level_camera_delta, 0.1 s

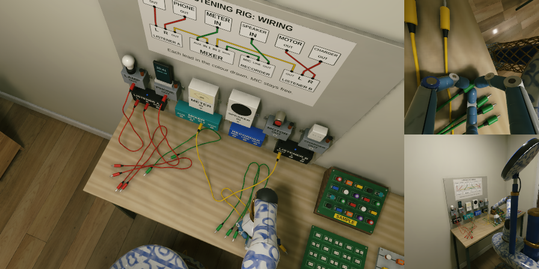R 183 1277 105, -12 90 -41, -96 -21 -17, 12, tips 0 -14 132, 13 7 132, -11 7 133. Base. Camera 1282, 1 93 38, 100 -1 0

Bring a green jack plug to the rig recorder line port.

R500492500499499499488t500505497i491496495m508495494 B500500500
